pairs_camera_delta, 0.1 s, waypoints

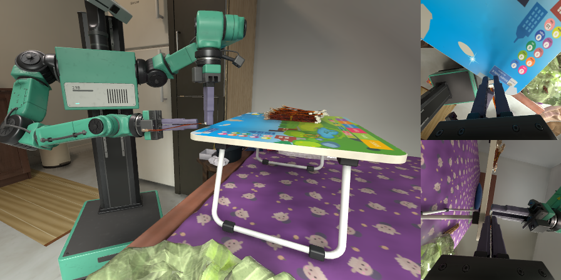R -46 -44 536, 98 -1 -20, -4 -99 -14, 2. L -5 -55 538, 0 97 24, 29 23 -93, 12. Camera 835, 0 -97 -23

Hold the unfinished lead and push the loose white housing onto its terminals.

R: position x=+0 y=+0 z=+0 rotation rx=+0.1 ry=-0.1 rz=+0.3 grip=-2 | L: position x=+0 y=+0 z=+0 rotation rx=-0.4 ry=-0.4 rz=-0.1 grip=-12
